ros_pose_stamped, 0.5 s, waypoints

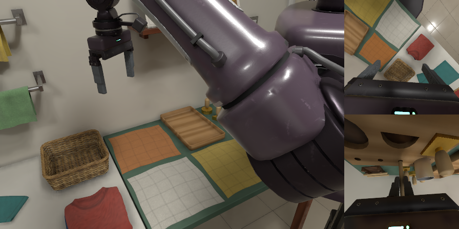R 237 -604 92, 71 -27 -64, 36 93 0, 11. L 512 -18 406, 0 0 -100, 0 100 0, 110. Base. Camera 102 451 648, 40 -76 -51, -89 -45 -4
right_pose: {position: {x: 0.2373, y: -0.6038, z: 0.0922}, orientation: {x: 0.163, y: 0.892, z: -0.078, w: 0.414}}
right_gripper: {position: 0.0105}
left_pose: {position: {x: 0.5121, y: -0.0176, z: 0.4058}, orientation: {x: -0.001, y: -1.000, z: -0.001, w: 0.000}}
left_gripper: {position: 0.1100}
base: {forward: 0.0000, left: 0.0000, turn_left: 0.000}

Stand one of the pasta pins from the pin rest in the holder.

right_pose: {position: {x: 0.2378, y: -0.6035, z: 0.0840}, orientation: {x: 0.163, y: 0.892, z: -0.078, w: 0.415}}
right_gripper: {position: 0.0005}
left_pose: {position: {x: 0.5121, y: -0.0173, z: 0.4057}, orientation: {x: 0.000, y: -1.000, z: 0.000, w: 0.000}}
base: {forward: 0.0000, left: -0.0002, turn_left: 0.000}
